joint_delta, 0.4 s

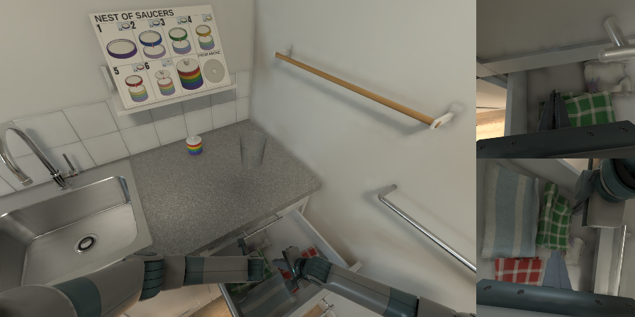R joints 31 33 -81 88 27 -32 -58, 521 -78 710, 36 44 -82, 68 48 56, 0. L joints 31 11 -85 72 5 -80 117, 514 94 663, 39 32 -87, 63 -77 0, 3. Torso joints 889. Base. Head 10 42. Camera 137 13 1621, 73 13 -67, 17 -99 0

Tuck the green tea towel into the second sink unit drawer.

R500500500500500500500501 L500503502517500485499499 E499500
